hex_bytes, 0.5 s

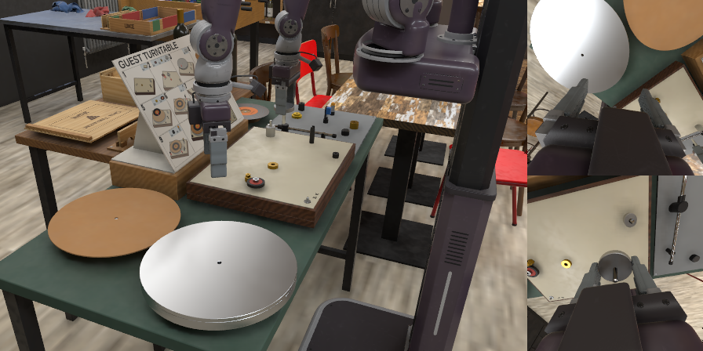R 70 441 1285, 1 100 1, 38 -2 93, 57. L -85 396 839, 0 100 1, -23 -1 97, 94. Base. Camera 608, 1 46 89, 100 -2 0

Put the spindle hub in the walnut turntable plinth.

6F229A9398008008007ED800800800800800800000800800800
